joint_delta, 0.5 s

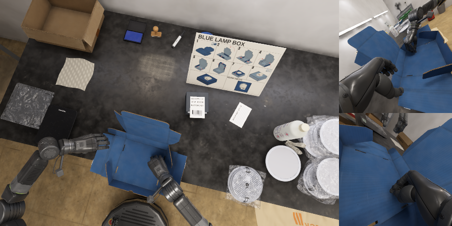R joints 66 36 -63 97 59 -49 7, 571 -52 16, 16 17 -97, 65 72 24, 0, tips 14 52 120, 23 47 125, 4 49 124, -13 50 122, -28 53 110. L joints 82 49 -63 79 112 -63 -44, 591 202 129, 10 -25 -96, -39 88 -27, 50, tips 15 -14 125, 21 -79 125, 4 -79 126, -13 -79 121, -28 -82 109. Torso joints 204. Base. Camera 601 -127 1113, 22 5 -97, 22 -98 0

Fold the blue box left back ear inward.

R494499495494500502497501t498490502i501503501m500501501r500500500l500501500 L543342500126513428306499t501499500i500499499m500500500l500501500 T501 B500500500
